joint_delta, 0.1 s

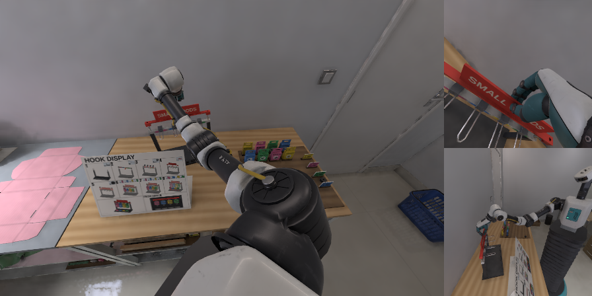R joints 56 24 60 0 -81 17, 629 -507 313, 2 -6 -100, 83 -56 4, 0, tips 15 38 124, 24 54 125, 7 53 126, -10 43 56, -22 42 51. Torso joints 449. Base. Head -56 46. Camera 39 -72 732, 39 -57 -72, -82 -57 0

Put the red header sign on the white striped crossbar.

R486508518522507493499t501515494i499493498m499491496r500499501l501499501 B500500500 E500500
